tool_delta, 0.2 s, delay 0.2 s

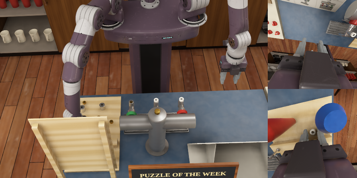R -314 1307 730, 1 98 -21, -100 0 0, 33. L 348 1008 883, 0 100 1, -100 0 1, 44. Base. Camera 1326, -4 76 64, 100 5 0

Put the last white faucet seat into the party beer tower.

R500500500500500500467 B500500500
